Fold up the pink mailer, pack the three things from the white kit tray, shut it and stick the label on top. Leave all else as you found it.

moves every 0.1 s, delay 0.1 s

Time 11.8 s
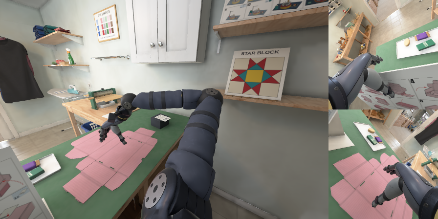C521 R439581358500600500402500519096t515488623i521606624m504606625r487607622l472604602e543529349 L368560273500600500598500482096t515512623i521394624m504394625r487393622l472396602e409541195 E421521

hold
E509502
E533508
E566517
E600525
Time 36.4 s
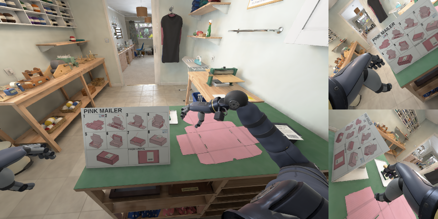C535 R533590355481597514422476558064t515507624i521586625m504587625r488587622l473589609e613594294 L407584292502597524496524403063t515492624i521414625m504414625r487414622l473411609e373591201 E475535

hold
L500500500500500500500
hold
E508504
E525515
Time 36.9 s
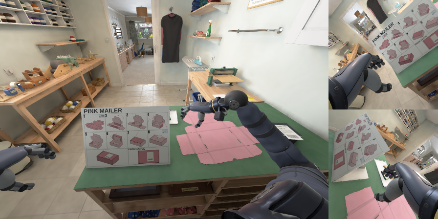C535 R533590355481597514422476558064t515507624i521586625m504587625r488587622l473589609e613594294 L407584292501597524495524403063t515492624i521414625m504414625r487414622l473411609e373590201 E475535

E542527
E546529
E533521
hold
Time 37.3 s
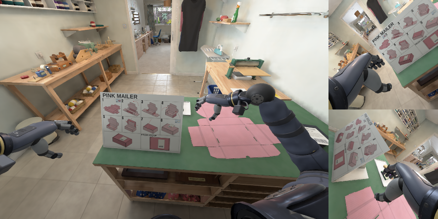C540 R552588349483597517432476569064t515507624i521586625m504587625r488587622l473589609e622592277 L418582306505597524480524405063t515492624i521414625m504414625r487414622l473411609e370588222 E484541

hold
hold
hold
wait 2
B499500501
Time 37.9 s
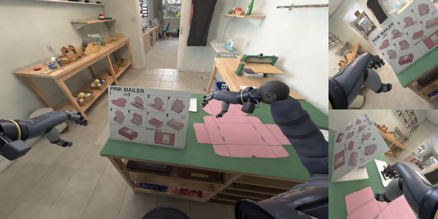C542 R556587347484597518435476572064t515507624i521586625m504587625r488587622l473589609e624591273 L421581310506597523477524406063t515492624i521414625m504414625r487414622l473411609e370588227 E486542

B491500505
B479500513
B466499521
R500497495 B455499528
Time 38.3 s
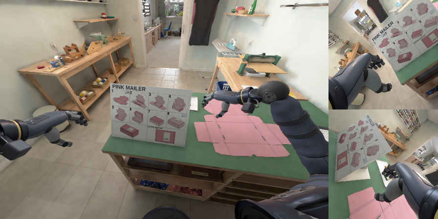C542 R556588347484597517435476572064t515507624i521586625m504587625r488587622l473589609e624591272 L421581309506597523477524406063t515492624i521414625m504414625r487414622l473411609e370588229 E486542

L500498495 B446498533
B440498537
B436498539
B436498537
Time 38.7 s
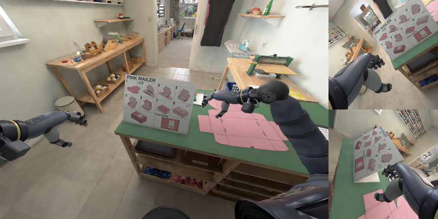C542 R556587347484597518435476572064t515507624i521586625m504587625r488587622l473589609e624591273 L421581310506597523477524406063t515492624i521414625m504414625r487414622l473411609e370588227 E486542

B439498537
B445498534
B453499528
B463499521
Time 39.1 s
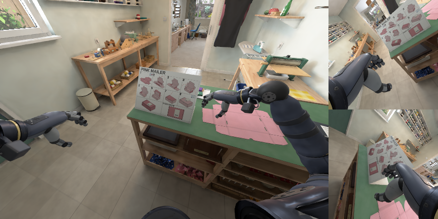C542 R556587348484597518435476572064t515507624i521586625m504587625r488587622l473589609e624591274 L421581310506597524477525406064t515492624i521414625m504414625r487414622l473411609e370588228 E486542

L500501503 B476499514
L500501503 B489500506
R500502503 B498500496
B501500488
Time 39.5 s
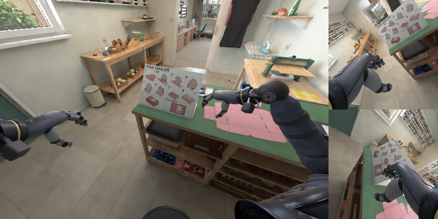C542 R556587348484597518435476572064t515507624i521586625m504587625r488587622l473589609e623591274 L421581310506597524477525406064t515492624i521414625m504414625r487414622l473411609e370588228 E486542

B501500479
L502499499 B500500470
R502499498 B500500461
B500500453
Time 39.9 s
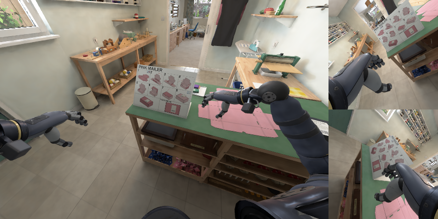C542 R557587347484597518435476572064t515507624i521586625m504587625r488587622l473589609e624591273 L421581310506597524477524406064t515492624i521414625m504414625r487414622l473411609e370588228 E486542

L500501501500501500500 B500500446
B500500439
R501499499 L501500500 B500500433
L501499500 B500500427
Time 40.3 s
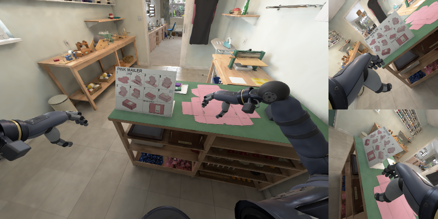C542 R557588347484597518435476572064t515507624i521586625m504587625r488587622l473589609e622591275 L421581310506597524476524406064t515492624i521414625m504414625r487414622l473411609e370588224 E486542

B500500423
B500500420
R500500500500501500500 B500500418
B500500417
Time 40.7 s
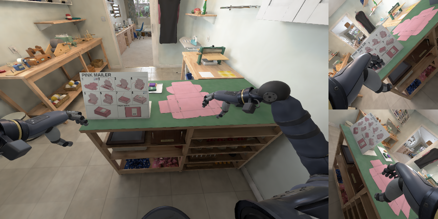C542 R557587347484597518435476572064t515507624i521586625m504587625r488587622l473589609e624591272 L421581310506597523476524406064t515492624i521414625m504414625r487414622l473411609e370588227 E486542

B500500417
B500500418
B500500419
B500500422
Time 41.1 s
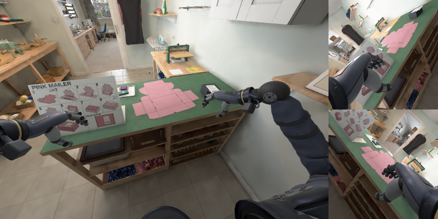C542 R557587347484597518435476572064t515507624i521586625m504587625r488587622l473589609e624591272 L421581310506597523476524406064t515492624i521414625m504414625r487414622l473411609e370588227 E486542

B500500426
B500500432
B500500438
B500500444
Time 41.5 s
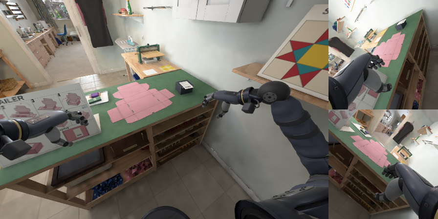C542 R557587347484597518435476572064t515507624i521586625m504587625r488587622l473589609e622591275 L421581310506597523476524406064t515492624i521414625m504414625r487414622l473411609e370588224 E486542

B500500451
R499500500 B500500459
B500500468
L499500499 B500500477
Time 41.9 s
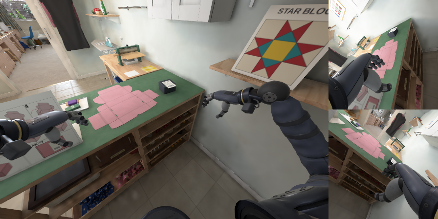C542 R557587347484597518435476572064t515507624i521586625m504587625r488587622l473589609e623591272 L421581310506597524476524406064t515492624i521414625m504414625r487414622l473411609e370588227 E486542

R499500500500499500500 B500500486
R498500500 L499500499 B501500495
B506500509
L499500500500499500500 B516500526
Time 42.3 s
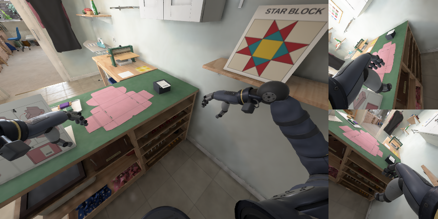C542 R556587348483597518435476572064t515507624i521586625m504587625r488587622l473589609e623591272 L421581310506597524476524406064t515492624i521414625m504414625r487414622l473411609e370588227 E486542

B527501543
R497501504 L497502503 B535502556
B541502565
R498500501 B545503569
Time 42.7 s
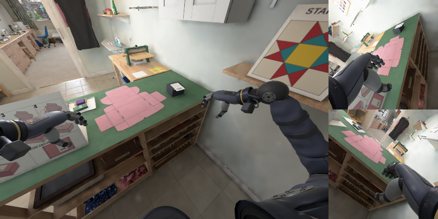C542 R556587348483597518435476572064t515507624i521586625m504587625r488587622l473589609e625591267 L421581310506597524477524406064t515492624i521414625m504414625r487414622l473411609e370588228 E486542

L499500499 B545503570
B542502565
B536502555
B529501544
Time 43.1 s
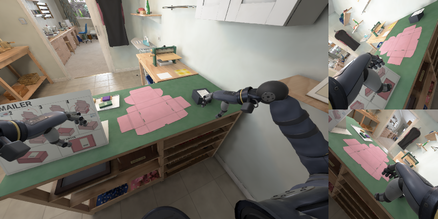C542 R556588347484597517435476572064t515507624i521586625m504587625r488587622l473589609e624591272 L421581309506597523477524406064t515492624i521414625m504414625r487414622l473411609e370588226 E486542

B519501529
R502498497 L502498498 B508500512
R503499497
hold
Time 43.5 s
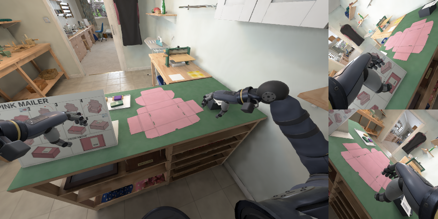C542 R556587347484597517435476572064t515507624i521586625m504587625r488587622l473589609e624591272 L421581309506597523477524406064t515492624i521414625m504414625r487414622l473411609e370588226 E486542

hold
R499500501
L499501502
hold
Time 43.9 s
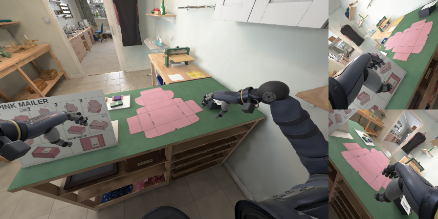C542 R556587347484597518435476572064t515507624i521586625m504587625r488587622l473589609e624591272 L421581310506597524477524406064t515492624i521414625m504414625r487414622l473411609e370588227 E486542

hold
hold
hold
R503503524499497499500 L520505508499498500500
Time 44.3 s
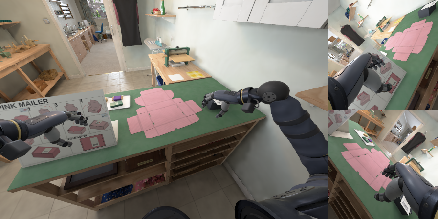C542 R556587347484597518435476572064t515507624i521586625m504587625r488587622l473589609e623591273 L421581310506597524477524406064t515492624i521414625m504414625r487414622l473411609e370588227 E486542

R507507546499495499500r499499500e497483528 L540510516499496500500l500501500
R509510559499494499500e488490537 L550513523499495500500
R507511559499494499500r500499500e478499542 L550514525499496500500
R503510555499494498500 L547513524499496500500
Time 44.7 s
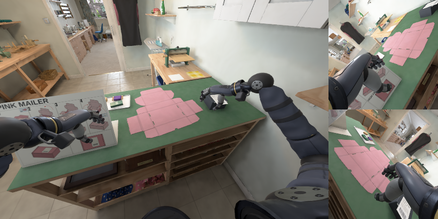C542 R559591366484598514429479567064t515507624i521586625m504587625r487587622l473589609e621586282 L437585317505597522482523404064t515493624i521414625m504414625r487414622l473412609e375592243 E486542

R499510550499494498500t500501500m500499500 L543513524499496500500t500499500m500501500
R496511547499495498500 L541515525498497500500
R493512544499496497500 L539516526498497500500
R489513538499496497500 L536516526498498500500
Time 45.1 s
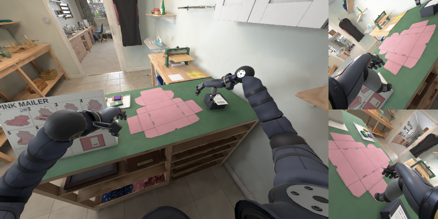C542 R559595387486598510423483562063t515508624i521586625m504586625r488586622l473589609e609587300 L455592328503598520487520403063t515492624i521414625m504414625r487414622l473412609e390597265 E486542

R486512533499497498500i500499500l500499500 L533516525498499501500i500501500
R483512529499498498500 L530516525498499501500
R480513526499498497500 L527516527498499500500
R478515522499498497500 L521517531498500500500
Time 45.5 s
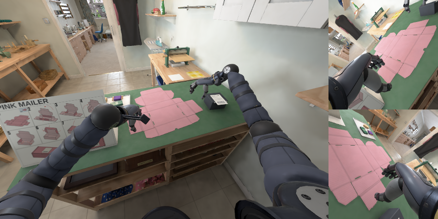C542 R553601400489599507420487559062t515508624i521585625m504586625r488586622l473588609e596585312 L469599339502599516489516402062t515492624i521415625m504415625r487414622l473412609e404599276 E486542

R476515520499499497500t500501500m500499500r500499500 L516518536497501500500r500501500l500501500
R474515517499499497500 L510518541497501500500
R472516514499499497500l500499500 L506518546497500500500
R470517510499499497500 L501519550497500500500
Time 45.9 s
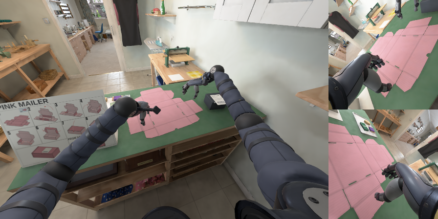C542 R542608408493600504418492557061t515509624i521585625m504585625r488586622l473588609e583582320 L475606355501599511488511401062t515492624i521415625m504415625r487415622l473413609e413599282 E486542

R468517507499500497500 L497519552496501500500t500499500m500501500
R467517504498500497500 L492519553496501500500
R466516501498500497500 L489518553497501500500
R466516498499500498500 L487517551497502500500
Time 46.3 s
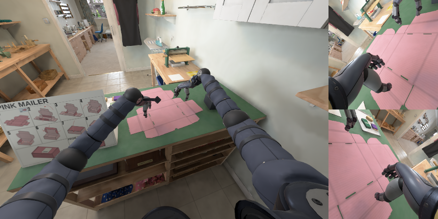C542 R529615411497600501418497557061t515509624i521585625m504585625r488586622l473587609e572581324 L474615376500600504487504401061t515491624i521415625m504415625r487415622l473413609e422593289 E486542

R467516496499500498500 L487516548497502500500
R477511496 L490511533
R490504498 L495504514
hold
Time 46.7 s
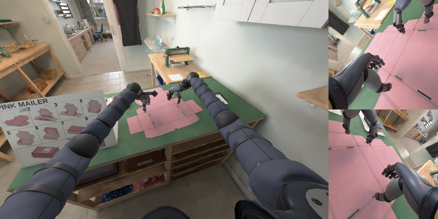C542 R518621409500600500418500557061t515509624i521585625m504585625r488586622l473587609e564583324 L470621392500600499485499401061t515491624i521415625m504415625r487415622l473413609e433584296 E486542

hold
hold
R500500500
R500504500 L500504500
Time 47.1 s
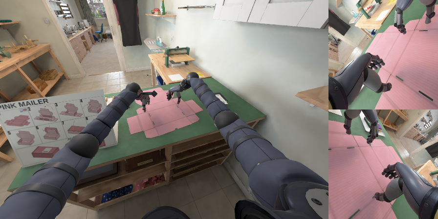C542 R517620410500600500418500557061t515509624i521585625m504585625r488586622l473587609e564583325 L470620393500600500485500401061t515491624i521415625m504415625r487415622l473413609e433584297 E486542

R500517500 L500517500e498501500
R500529500 L500529500e498502500
R500535501 L499534501e502506498
R500531501 L500531500e503507498
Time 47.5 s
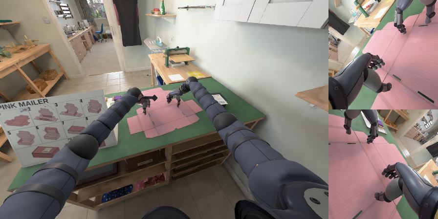C542 R518629410500600500418500557061t515509624i521585625m504585625r488586622l473587609e563585324 L470629393500600500485500401061t515491624i521415625m504415625r487415622l473413609e432585296 E486542

R500518500 L501518499
hold
L499515502
Lt502502501
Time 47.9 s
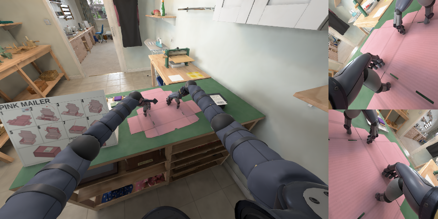C542 R517632411500600501418499557061t514508624i521584625m504585625r488586622l473587609e561586325 L470632394500600501485501401059t514489624i521415625m504416625r487415622l473413609e433586298 E486542

Rt502502501 Lt502502501
R503515498 L499515500499500500500
R507515489499504500500 L501515495499503500500t503503501i499500500m500499501
R510515479499507500500t503501501m500499501 L504515490499506500500
R512515472498508500500t507497501 L506515487499508500500t503505501m501500501
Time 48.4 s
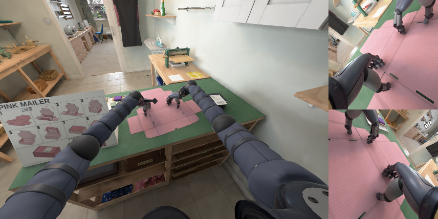C542 R518632409500600501419499558057t510513624i521585625m504585625r488586622l473587609e565589323 L470632393500600500483501401058t514488624i521415625m504415625r487415622l473413609e433586297 E486542

R512515470498508501500t509492501 L506515485499508500500t504508501
R512515471498508501500t509490501 L506515484499508500500t506511501m501502501
R512515471498508500500t510488501m500497500e530517478 L507515484499508500500t506513501i501500500
R511515471498509500500t510486501m500497500e529514478 L507515485499508500500t507515501m501503500
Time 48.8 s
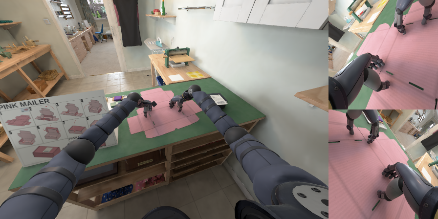C542 R522632398500600502426499567052t511518624i521585625m504586626r488586622l473587609e578598315 L472632389500600501472501404053t512483624i520416625m504414626r487415622l473413609e428589295 E486542

R511515470498509500500t509484500 L508515485498509500500t508516501
R511515470498508500500t509483500 L508515486498508500500t508517500
R510515470498508500500t508482500 L508515486499508500500t509517500m500501500
R510515470498509500500t506484500 L508515485499508499500t510516499
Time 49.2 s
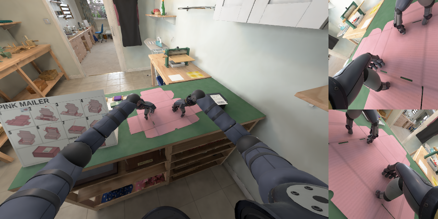C542 R526632387500600502435499576056t517514624i521585625m504584626r488586622l473587609e588602307 L476632383500600501460500408056t512487625i521416625m505416626r487415622l473413609e426590293 E486542

R509515470498509500500t504485500m500498499 L508515485499508499500
R510515470498509500500t503485500 L508515485499508500500t504504500i500501500
R510515469498508500500t502486499 L509514485499509500500t499490500i500504500m500502500
R509515469499508500500m500501500 L510514485498509500500t499482500i500507500m500503500
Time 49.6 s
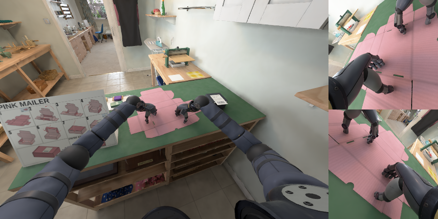C542 R529632376500600501445499584059t519510624i521585625m504583625r488586622l473587609e596604300 L479632378500600501450501414069t517500624i521415625m504416625r487415622l473413609e423593291 E486542

R508515473499508500500t501487499 L509515487498508500500t502481500i500508500m500504500
R505513483t497503501i501494501m500501501 Lt505484500i500506500m500502500
Rt495510501i501491501m501497501 Lt506489500i500504500
Rt496511501i501490501 Lt506493500i500502500m500499500
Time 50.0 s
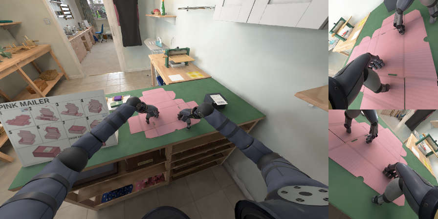C542 R532632367499600503454497589078t519497624i520591625m503589625r488586622l473587609e602606293 L482632374500600501441501419057t509491624i520418625m504419625r487415622l473413609e422594291 E486542

Rt497511500i501489501m501493501 Lt506495500i501501500m500498500
Rt498510500i500489501m501492501 Lt506497500i501500500
Rt498509500i500491500 Lt506497501
Rt499507499i500491499m502491500 Lt506498501i501499501m500498501
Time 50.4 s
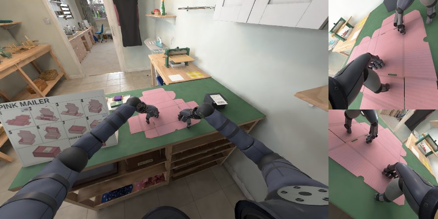C542 R532632367499600503454497589066t515507624i521587626m503589625r488586622l473587609e602606292 L482632374500600501441501419057t509490623i520418625m504418625r487415622l473413609e422594291 E486542

Rt499505500i500491499m502490500
R502503498i500491500 L501504499t506499501
R502484497t500501500i500491500m502490500 L501485498
R501474499t500499500m501492499 L500475500m500499500e494487505
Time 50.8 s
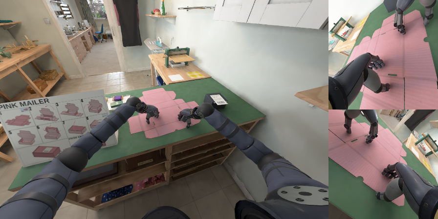C542 R532631365499600501454499589053t514513624i521580625m505584626r488586622l473587609e602605293 L482631373500600500441500419057t514489624i521417626m504417625r487415622l473413609e422593290 E486542

R500479501t501496500i500504500m499500500 L499479500t501502500i500499500m500499500
R501492503i500506500m499505500r500499500 L497492499500498500500
R502497507499501499500 L496498501499496500500t500501500
R504499512i500503500m500504500 L494499503499494500500
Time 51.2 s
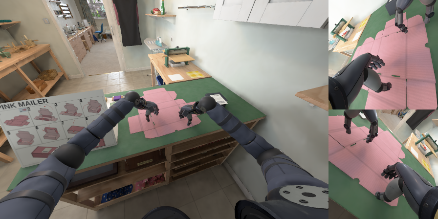C542 R532624366500600500453500589055t515511624i521581625m504580625r488585622l473587609e601603295 L482624373500600500442500419059t515490624i521416626m504416625r487415622l473413609e420590291 E486542

R505500516499501500500 L491499503499492500500
R505500519498501500500 L489499503499490500500r500501500l500501500
R506499522498501499500 L487499504498488501500
R507499526498501499500 L485500504497486501500
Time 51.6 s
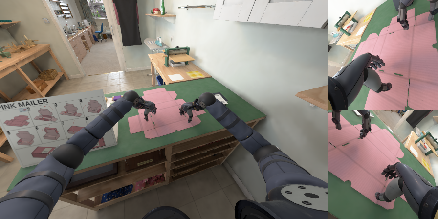C542 R535624373501600497455503589059t515510624i521584625m504584625r488585622l473587609e598601300 L477624374500600498453498412059t515490624i521416626m504416625r487415622l473414609e419589291 E486542

R509500530498502499500 L483500505498485500500
R509500532498502499500i500499500m500499500r500499500l500499500 L482500505498483500500t500499500m500501500
R510500533499502499500 L482500505497482501500
R509500533499502499500t500501500 L482500506497482501500t500497500r500501500
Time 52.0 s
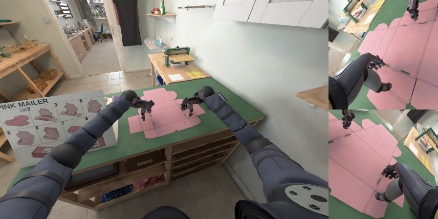C542 R538624384502600494457506590059t515510624i521584625m504584625r488585622l473587609e594599305 L471624376501600494472495404059t515490624i521416626m504416625r487416622l473414609e418589290 E486542

R510500533498502498500 L482500506497483500500t500499500i500501500
R510499533498502498500 L482500505497483500500l500501500
R509499533498502499500 L481500505497482501500
R509500533498502499500r500499500l500499500 L481500505497482501500m500501500
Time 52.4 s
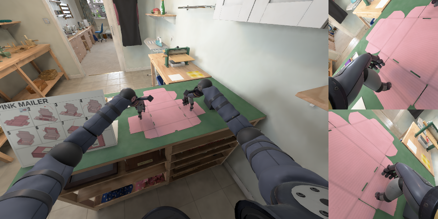C542 R543624400504599490460511591058t515510624i521583625m504583625r488584622l473586609e584592315 L462623378503599490501490401057t515489624i521417626m504416625r487416622l473415609e419588292 E486542

R510500534498502499500 L481500505497482501500
R510500533499502499500t500501500i500499500m500499500 L482500505497483501500r500501500
R509500531499502498500 L483500505498485501500
R508500527 L485500504498487500500
